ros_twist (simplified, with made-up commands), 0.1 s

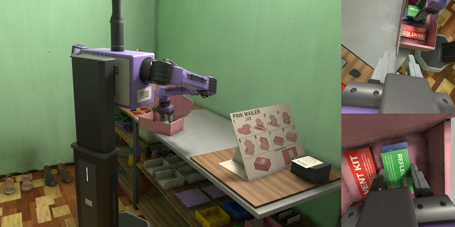R 448 -38 52, 24 0 -97, 0 -100 0, 49. L 519 192 226, 0 -57 -82, -100 0 0, 36. Base. Camera -1010 -976 649, 81 51 -30, 54 -84 4

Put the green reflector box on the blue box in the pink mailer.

right_twist: {linear: {x: 0.004, y: 0.000, z: -0.005}, angular: {x: 0.00, y: 0.00, z: 0.00}}
right_gripper: {position: 0.047}
left_twist: {linear: {x: 0.000, y: 0.000, z: 0.000}, angular: {x: 0.00, y: 0.00, z: 0.00}}
left_gripper: {position: 0.036}
cmd_vel: {linear: {x: 0.000, y: 0.000}, angular: {z: 0.00}}
